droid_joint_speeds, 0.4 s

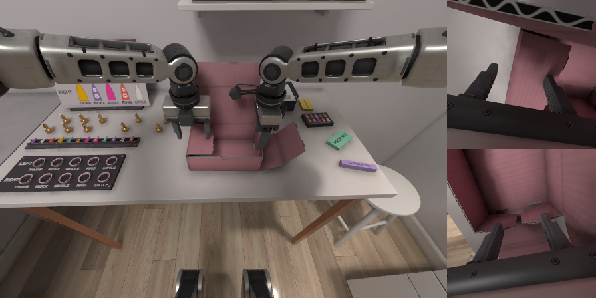R joints 97 27 -110 89 97 -74 -30, 478 -111 81, 1 0 -100, 100 0 1, 59. L joints 96 25 -106 91 92 -75 65, 477 89 89, 6 0 -100, 0 -100 0, 71. Torso joints 383. Base. Head 0 50. Camera 115 0 452, 64 0 -77, 0 -100 0

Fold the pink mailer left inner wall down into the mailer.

[0.00, 0.00, 0.00, 0.00, 0.00, 0.00, 0.00, 0.46, -0.07, 0.04, -0.22, 0.39, -0.85, 0.35, 0.64, 0.40, 0.000, 0.000, 0.000, 0.000, 0.00, 0.00]
